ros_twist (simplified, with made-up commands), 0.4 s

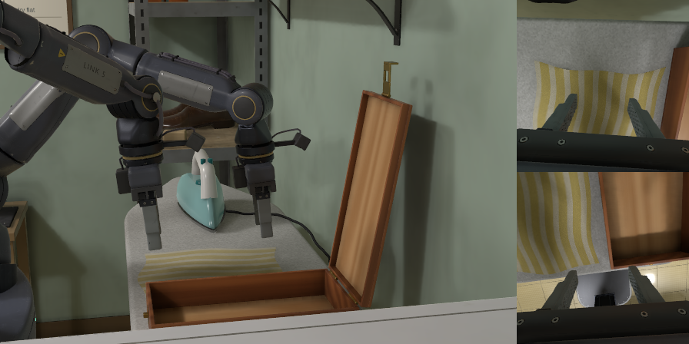R 387 -56 1006, 10 -1 -100, -5 -100 1, 70. L 591 66 974, 10 -1 -100, -7 -100 0, 70. Base. Camera 333 -1200 1371, 19 96 -23, 98 -19 -1

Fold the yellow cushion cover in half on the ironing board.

right_twist: {linear: {x: 0.024, y: 0.227, z: -0.056}, angular: {x: 0.00, y: -0.06, z: -0.03}}
right_gripper: {position: 0.070}
left_twist: {linear: {x: -0.001, y: 0.003, z: 0.000}, angular: {x: 0.00, y: 0.00, z: 0.00}}
left_gripper: {position: 0.070}
cmd_vel: {linear: {x: 0.000, y: 0.000}, angular: {z: 0.000}}
